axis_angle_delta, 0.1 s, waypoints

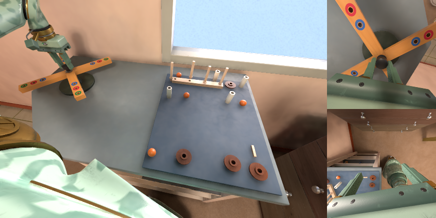R 390 -362 257, 0 0 -100, -84 -54 0, 110. L 389 661 104, 0 1 -100, -38 93 0, 31. Base. Head 30 52. Camera 171 38 434, 53 31 -79, 50 -87 0

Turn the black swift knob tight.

right position: 0.0 0.0 0.0
left position: 0.0 0.0 0.0; rotation: 0.01 0.01 -1.00 52.9; gripper: 2.6
base: 0.0 0.1 0.0
head: -0.5 0.0
